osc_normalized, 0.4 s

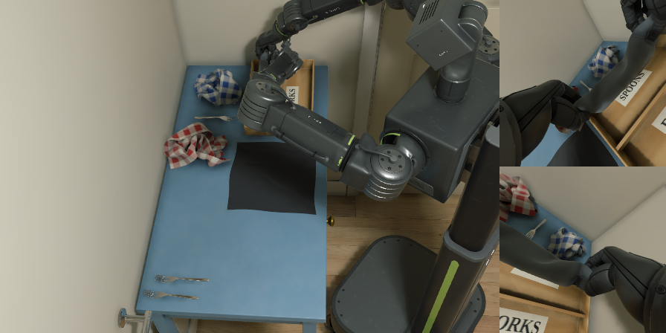R 674 -123 910, -4 -1 -100, 94 34 -4, 0, tips 13 38 102, 17 52 105, 3 50 104, -11 46 103, -23 48 91. L 583 24 910, -5 -1 -100, -93 -35 5, 0, tips 15 -38 102, 18 -51 105, 3 -49 105, -11 -45 102, -23 -46 92. Base. Camera -230 896 2154, 44 -42 -79, -76 -64 -8

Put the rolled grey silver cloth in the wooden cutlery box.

[0.136, -0.070, -0.173, 0.015, -0.038, -0.048, 1.00, 0.000, 0.000, 0.000, 0.000, 0.000, 0.000, 0.000, 0.000, 0.000, 0.000, 0.000, 0.000, 0.000, 0.000, 0.000, 0.107, -0.102, -0.175, 0.008, -0.029, 0.049, 1.00, 0.000, 0.000, 0.000, 0.000, 0.000, 0.000, 0.000, 0.000, 0.000, 0.000, 0.000, 0.000, 0.000, 0.000, 0.000, 0.000, 0.000, 0.000]
